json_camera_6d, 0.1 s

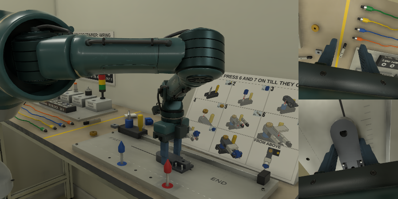R 65 178 853, -1 97 23, 71 -15 69, 44. L -352 -65 1150, 0 97 24, -71 -17 68, 46. Base. Camera 388, 0 -97 -23
{"right": {"position": [0.065, 0.178, 0.853], "rotation": [-0.702, -0.168, 0.692, 0.712, -0.152, 0.686], "gripper": 0.044}, "left": {"position": [-0.352, -0.065, 1.150], "rotation": [-0.699, 0.171, -0.694, -0.715, -0.170, 0.678], "gripper": 0.046}, "base": [0.000, 0.000, 0.000]}

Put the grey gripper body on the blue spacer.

{"right": {"position": [0.065, 0.177, 0.853], "rotation": [-0.702, -0.168, 0.692, 0.712, -0.152, 0.686], "gripper": 0.034}, "left": {"position": [-0.352, -0.065, 1.150], "rotation": [-0.699, 0.170, -0.694, -0.715, -0.170, 0.678], "gripper": 0.046}, "base": [0.000, 0.000, 0.000]}
